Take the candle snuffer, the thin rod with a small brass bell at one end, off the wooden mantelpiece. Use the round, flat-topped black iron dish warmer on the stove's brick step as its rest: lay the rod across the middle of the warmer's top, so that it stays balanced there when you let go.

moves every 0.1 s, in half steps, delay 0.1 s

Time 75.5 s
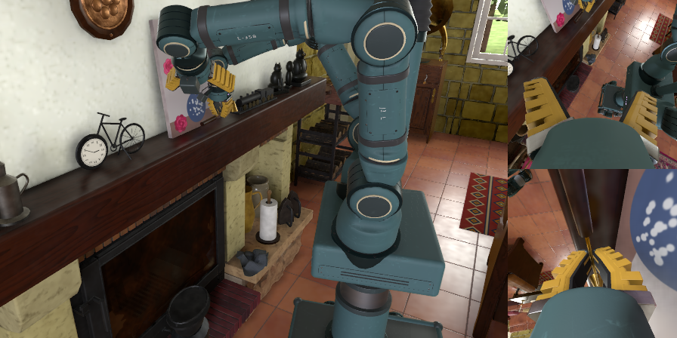C524 R476605600504595531411490544002e554535586 L474553472510565575599499487087e553518421

R546494460
R554496455
R555500452
R551504457
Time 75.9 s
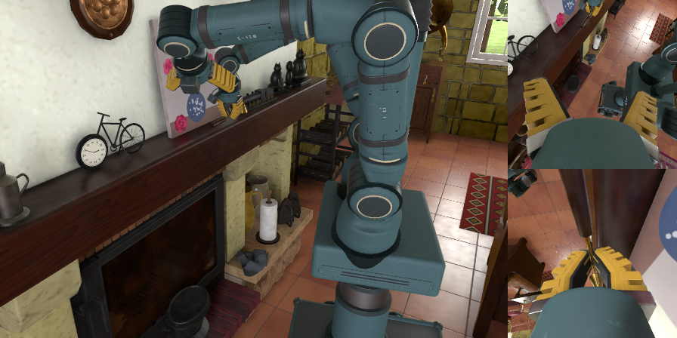C524 R486604592504595531411489544002e562529583 L474553472510565575599499487087e553518421

R540506466
R526504478
R516502487
R506500494
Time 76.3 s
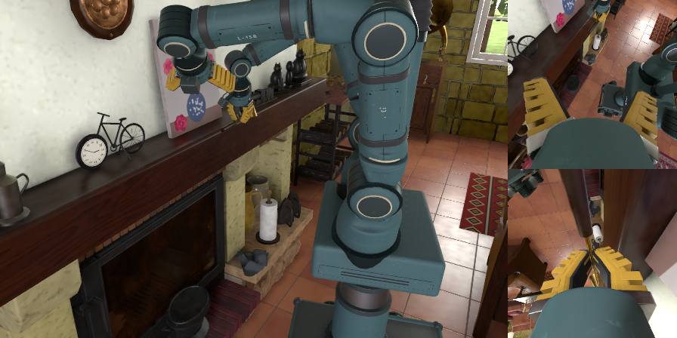C524 R493605585504595531411490544002e568525579 L474553472510565575599499487087e553518421

R501500497
hold
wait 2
R500504500 L500504500
R500514500e501516504 L500514500e500514500
